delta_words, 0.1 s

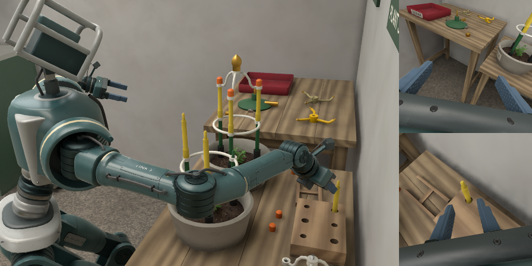R 340 620 949, 58 72 38, 56 -1 -83, 39. L -328 511 1515, 92 35 18, 16 9 -98, 110. Base. Camera 776, -2 42 91, 100 4 0

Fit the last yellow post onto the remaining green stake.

R right 4 down 2 away 3 tipaway 0 L right 0 B500500500
